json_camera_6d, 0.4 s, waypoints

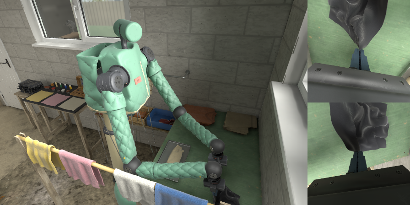R 358 532 1102, 20 84 50, 89 6 -45, 2. L 423 445 1236, 19 86 47, -90 -4 43, 2. Base. Camera 1974, -6 -85 -53
{"right": {"position": [0.358, 0.532, 1.102], "rotation": [0.411, -0.536, 0.738, 0.889, 0.057, -0.454], "gripper": 0.002}, "left": {"position": [0.423, 0.445, 1.236], "rotation": [-0.389, 0.501, -0.773, -0.902, -0.036, 0.430], "gripper": 0.002}, "base": [0.000, 0.000, 0.000]}

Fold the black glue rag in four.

{"right": {"position": [0.361, 0.496, 1.105], "rotation": [0.388, -0.523, 0.759, 0.892, 0.005, -0.453], "gripper": 0.003}, "left": {"position": [0.432, 0.401, 1.249], "rotation": [-0.375, 0.509, -0.775, -0.899, 0.006, 0.439], "gripper": 0.004}, "base": [0.000, 0.000, 0.000]}
